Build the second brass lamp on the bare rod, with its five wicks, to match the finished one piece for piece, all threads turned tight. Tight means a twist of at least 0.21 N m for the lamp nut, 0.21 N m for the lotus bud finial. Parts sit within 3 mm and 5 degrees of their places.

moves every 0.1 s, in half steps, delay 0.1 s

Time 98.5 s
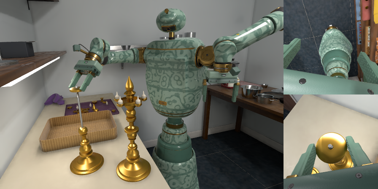C517 R433549417463571440415500552057e436524519 L582562426500600501401500511110e646481446

R501594502
R501594502
R501594502
R501590502
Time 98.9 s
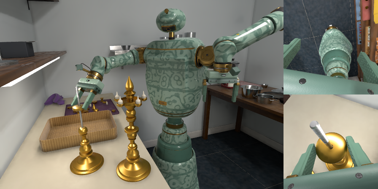C517 R433570416463571440415500552057e437535520 L582562426500600501401500511110e646481446

R501570502
R501546502
R501528502
R501520502
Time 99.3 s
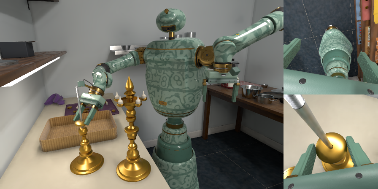C517 R433582417463571440415500552057e438541521 L582562426500600501401500511110e646481446

R501510502
hold
hold
R501500502500500500513
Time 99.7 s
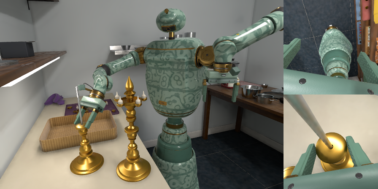C517 R433583417463570439415500552057e438542521 L582562426500600501401500511110e646481446

hold
hold
hold
R509492512
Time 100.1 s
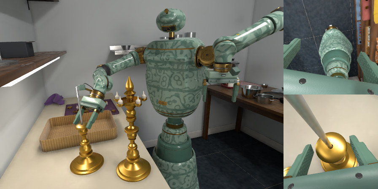C517 R433583417463570439415500552070e438542521 L582562426500600501401500511110e646481446

R520482531
R523472555500502500500
R520468576500506500500e465484550
R505472592502510499475
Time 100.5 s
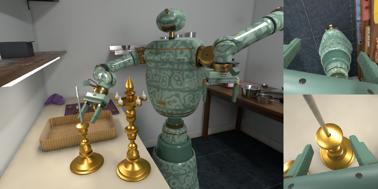C517 R438578427462570440416500554070e433540528 L582562426500600501401500511110e646481446

R484484604502516499500
R466494609502520499500
R458504610502522499500
R451508606500524500500
